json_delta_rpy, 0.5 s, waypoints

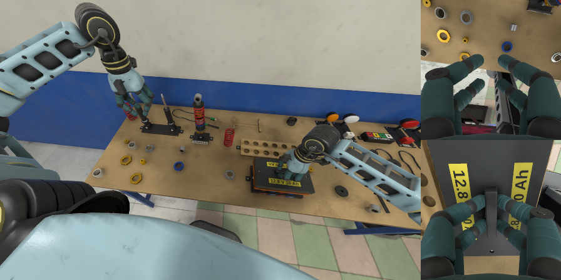R 426 -187 917, 0 0 -100, -98 -19 0, 7, tips 19 -11 129, 19 12 130, -19 12 130, -19 -11 130. L 387 357 1127, 0 0 -100, 35 -94 0, 16, tips 18 16 131, 19 -16 131, -19 -16 131, -19 16 131. Base. Camera 122 24 1447, 55 19 -81, 32 -95 0

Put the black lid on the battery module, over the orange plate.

{"right": {"position": {"x": 0.2, "y": 0.3, "z": -12.7}, "rotation": {"roll": 0.0, "pitch": -0.1, "yaw": 0.5}, "grip": 0.00, "thumb": {"thumb_x": 0.0, "thumb_y": 22.3, "thumb_z": -12.5}, "index": {"index_x": 0.0, "index_y": -34.5, "index_z": -23.3}, "middle": {"middle_x": 0.0, "middle_y": -35.6, "middle_z": -24.2}, "ring": {"ring_x": 0.0, "ring_y": 35.6, "ring_z": -25.2}}, "left": {"position": {"x": 0.2, "y": -0.3, "z": 0.0}, "rotation": {"roll": 0.3, "pitch": -0.1, "yaw": 0.0}, "thumb": {"thumb_x": 0.0, "thumb_y": -0.8, "thumb_z": -0.9}, "index": {"index_x": 0.0, "index_y": -0.5, "index_z": -0.8}, "middle": {"middle_x": 0.0, "middle_y": -0.1, "middle_z": 0.0}, "ring": {"ring_x": 0.0, "ring_y": -0.1, "ring_z": 0.0}}, "base": {"forward": 0.0, "left": -0.1, "turn_left": 0.0}}
